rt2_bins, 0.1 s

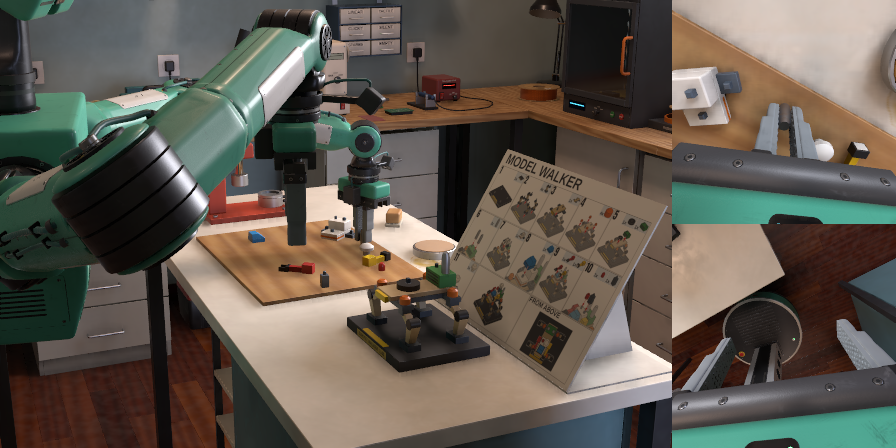R 398 -298 1111, 0 0 -100, -14 -99 0, 110. L 680 508 829, -1 -1 -100, 51 -86 0, 12. Base. Camera 215 -1369 1425, 20 94 -28, 98 -21 -1

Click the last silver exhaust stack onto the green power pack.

0 128 128 128 128 128 128 0 128 128 132 128 128 128 255 128 128 128
